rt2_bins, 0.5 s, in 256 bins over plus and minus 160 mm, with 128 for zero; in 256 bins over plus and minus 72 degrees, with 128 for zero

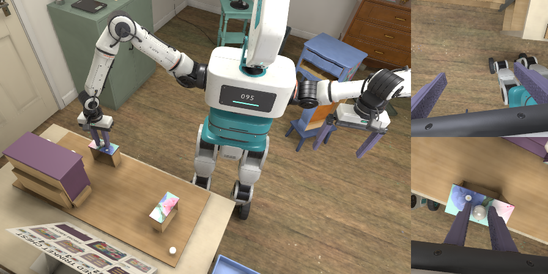R 248 -582 136, 0 0 -100, 1 -100 0, 32. L 340 300 467, 0 0 -100, 0 -100 0, 128. Base. Camera 944 -82 1106, -65 -4 -75, -16 98 8

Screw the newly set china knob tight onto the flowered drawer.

0 128 128 130 128 128 212 191 128 128 128 128 128 128 0 128 128 128
